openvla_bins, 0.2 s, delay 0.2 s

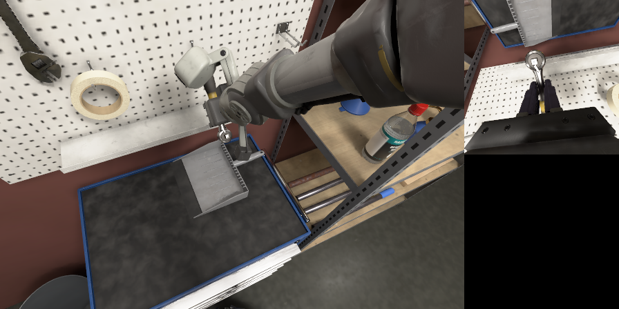R -30 -93 560, -30 -3 95, -91 32 -27, 15. Camera 1766, 5 -56 -83

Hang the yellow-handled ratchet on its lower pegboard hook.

131 124 137 146 126 119 0
